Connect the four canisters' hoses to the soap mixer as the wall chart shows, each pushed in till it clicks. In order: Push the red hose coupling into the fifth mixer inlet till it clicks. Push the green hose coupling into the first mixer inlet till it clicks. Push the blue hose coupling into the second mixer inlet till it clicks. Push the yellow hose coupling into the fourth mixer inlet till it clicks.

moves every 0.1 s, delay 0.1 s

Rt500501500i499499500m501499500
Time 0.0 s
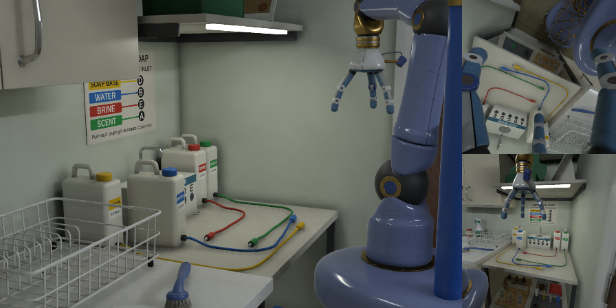C510 R588534626500600500456500410142t500418647i571541647m429541647e605484547

Rt500503500i494497501m506497501
Rt500520505i478487506m522487506
Rt500521505i478487505m522487505
Rt500520504i478487504m522487504
Rt500513501i478487501m522487501
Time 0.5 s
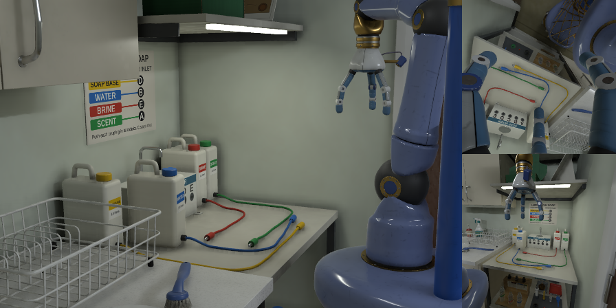C510 R588534626500600500456500410100t500439652i549528652m451528652e605484547

Rt500509500i478487499m522487499
Rt500509499i479488498m521488498
Rt500510498i481489497m519489497
Rt500512496i483490496m517490496
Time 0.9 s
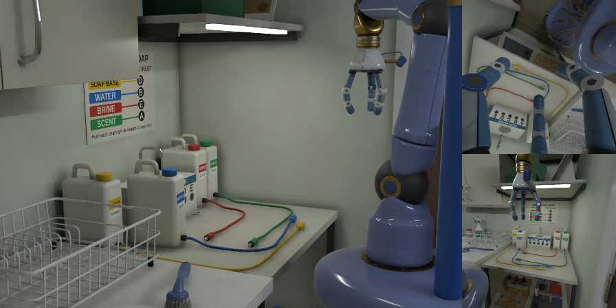C510 R588534626500600500456500410055t500451651i525514651m475514651e605484547

Rt500511496i484491496m516491496
hold
hold
R499501500
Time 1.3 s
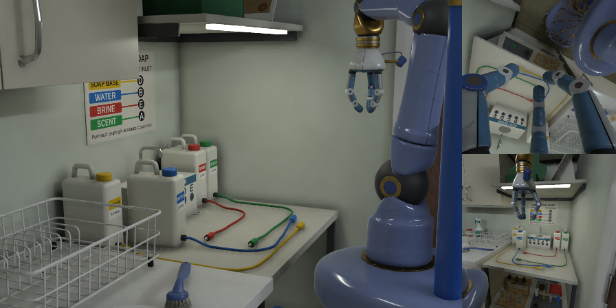C510 R588534626500600500456500410025t500462647i510505647m490505647e605484547

R491505501
R481511502499502500500
R466519503498507501500
R454526504497513502500
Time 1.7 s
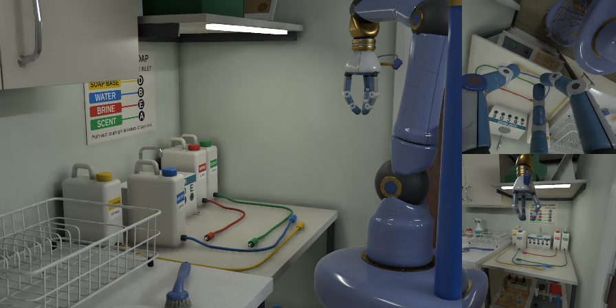C510 R582538626500600499454499411023t500462647i509505647m491505647e603484550

R448530505495519502500
R445532506493523502500
R443533506492525501500
R444532506492525501500
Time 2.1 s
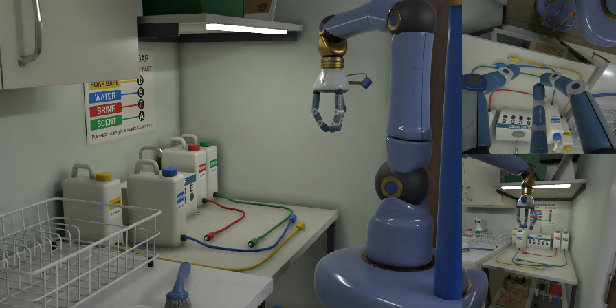C510 R559551628497599490430491429023t500462647i509505647m491505647e589484560

R445532505492525501500
R445533506492526500500
R444533506491525499500
R444533506491525499500
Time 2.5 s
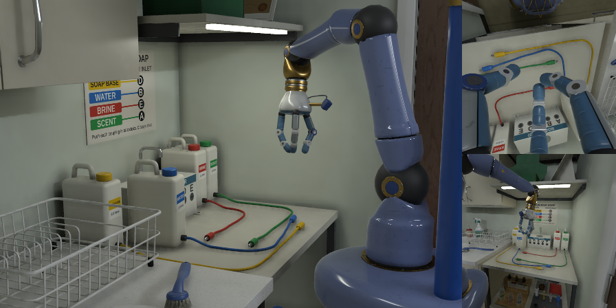C510 R535565630493598479409485462023t500462647i509505647m491505647e571488572

R445533506491525498500
R445533506490525498500
R445534506490525497500
R447536506490524496500
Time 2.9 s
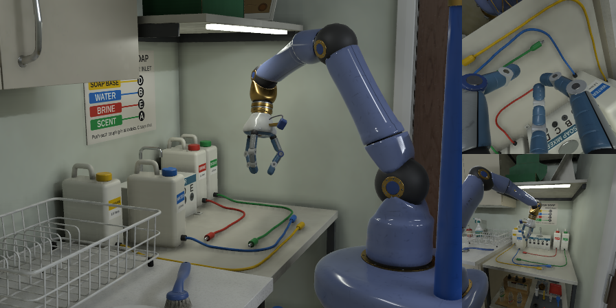C510 R511580632488594468401488500023t500462647i509505647m491505647e554500584

R449539506490523496500
R452541506491521496500
R460539504494516497500e472537517
R468536503496510499500e478533512
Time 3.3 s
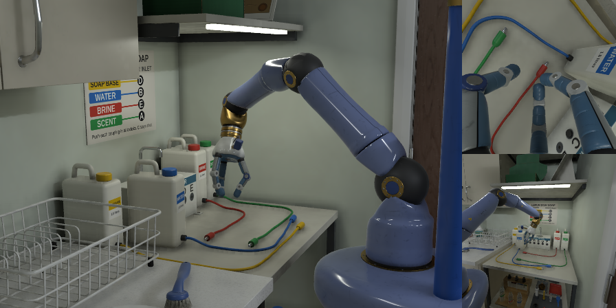C510 R490597634485590459405499532023t500462647i509505647m491505647e539517594

R478527502498505500500
R487518502
R494508501
hold
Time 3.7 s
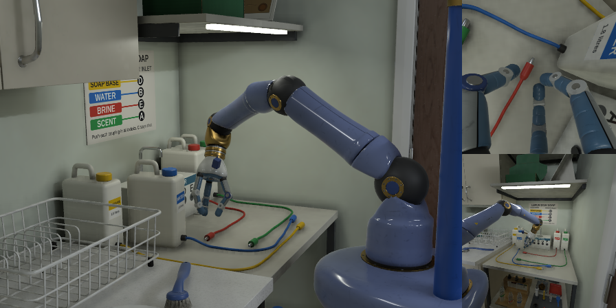C510 R481608634483589457407501538023t500462647i509505647m491505647e535525597

hold
hold
hold
R501509501500501500500
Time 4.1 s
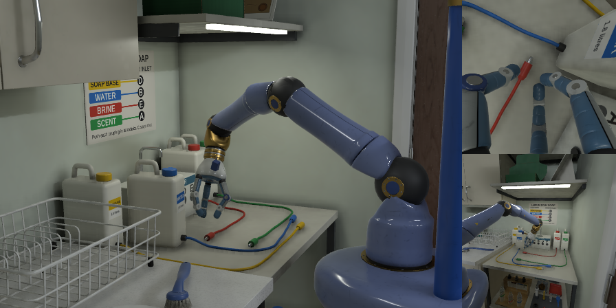C510 R481608634483589458408500538023t500462647i509505647m491505647e535525597

R502520503500502500500
R502526503500502500500
R501527502500502500500
R500522501
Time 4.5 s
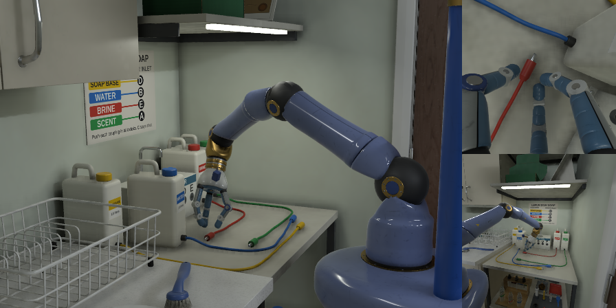C510 R482619635482589458409501541023t500462647i509505647m491505647e534529599

R501516500
R501508500
hold
hold
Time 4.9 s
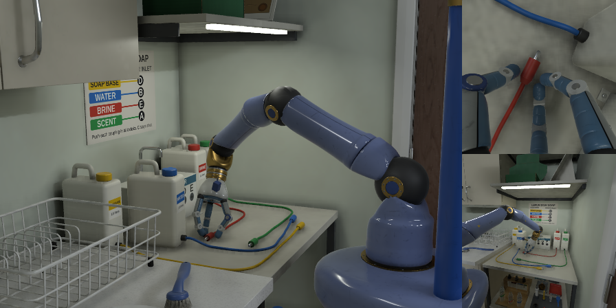C510 R482622635481589458409500541022t500462647i509505647m492505646e533530599

Rt500518501i496498499
Rt500516502m504497499
Rt500517501i497498499m505496498
Rt500519497m506495497
Rt500521496i496497497
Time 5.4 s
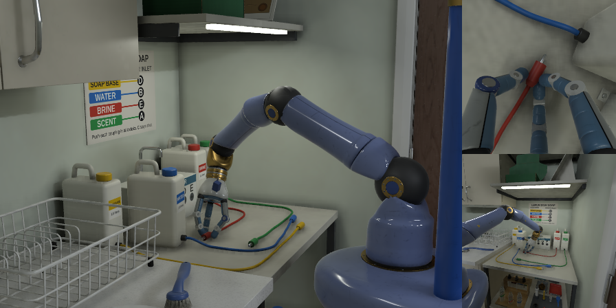C510 R482622635482589458409500541012t500475650i507505647m494504646e533530599

Rt500524493i494495495m506494496
Rt500527489i491491493m506490494
Rt500531483i490486490m506485492
Rt500533479i488481488m506480490
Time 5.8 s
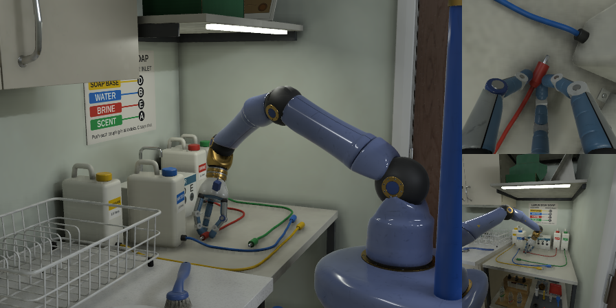C510 R482622635482589458409501541011t500482650i508509647m494509647e533530599

Rt500533479i488477487m507478489
hold
hold
R500490502500501500500
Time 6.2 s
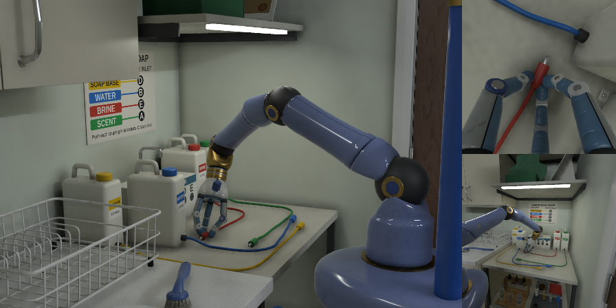C510 R482622635482589458409500541011t500483649i508509647m494509646e533530599

R501479504501504500500
R503470509501514500500
R504468513500522500500
R504473514499520500500
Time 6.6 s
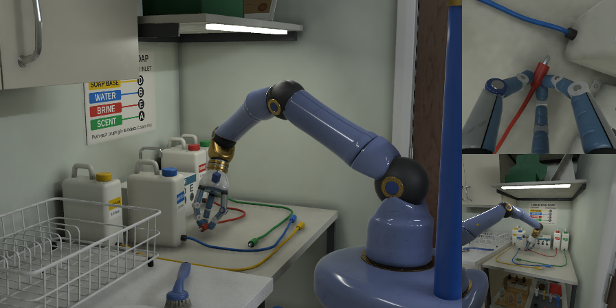C510 R483611639474589463418500558011t500483649i508509647m494509646e537523597

R503481512500513501500
R501491506500506500500
R500496502500502500500
hold
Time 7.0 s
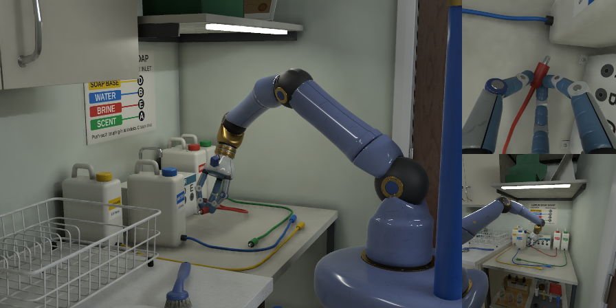C510 R483606642470589466426500567011t500483649i508509647m494509646e539520597

R500500500
R500500501
R502500508500503499500
R504500516501507498500
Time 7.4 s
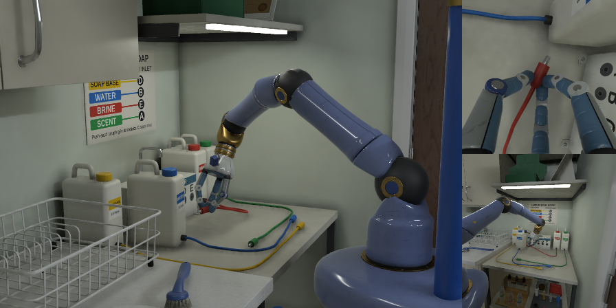C510 R484606645469590468428501570011t500483649i508509647m494509646e539520597

R505500522502514497500e498503502
R505499525502522497500e498501498
R506499526502527497500
R507499528502529497500
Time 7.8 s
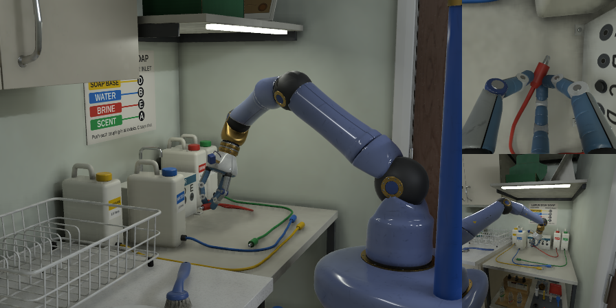C510 R486605656465592481456502590011t500483649i508509647m494509646e539521598

R507500528502529498500
R507500527502529499500
R506500527502530500500
R505500528502530501500
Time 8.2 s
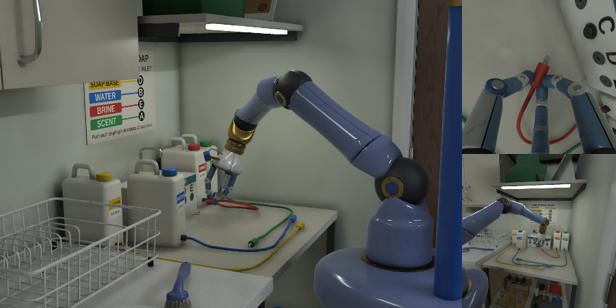C510 R488606668462593497493501600011t500483649i508509647m494509646e539521597

R503501527502529503500
R500502526502528504500
R494504524501524504500
R489506523501518503500
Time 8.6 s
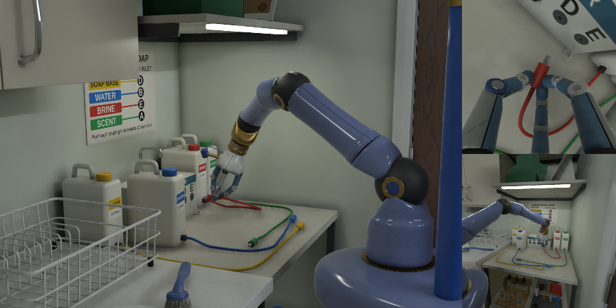C510 R487607681460590515537500593011t500483649i508509647m494509646e537523597

R487507517501510502500
R488505510
R493503504
hold
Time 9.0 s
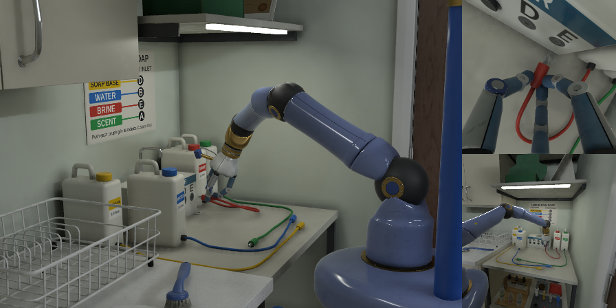C510 R483609685460590518542500591011t500483649i508509647m494509646e535529600

hold
hold
R496499502
R492499504
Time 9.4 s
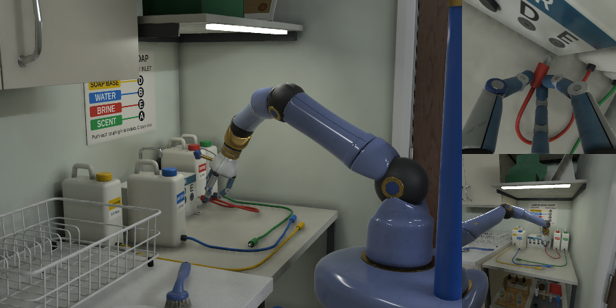C510 R483609685460590518542500591011t500483649i508509647m494509646e535529600

R492500505500501499500
R492500505
R492499505
R493500504
